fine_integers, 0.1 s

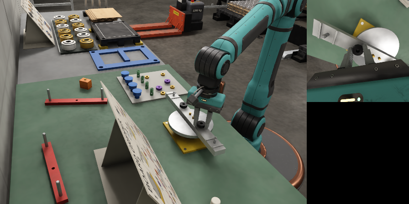R 498 204 91, 0 0 -100, 65 -76 0, 28. Base. Camera 941 796 632, -34 -77 -54, -92 38 4
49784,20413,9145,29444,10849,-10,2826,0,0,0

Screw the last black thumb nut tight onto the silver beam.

49799,20393,9234,29438,10846,-28,4326,1,-4,-3
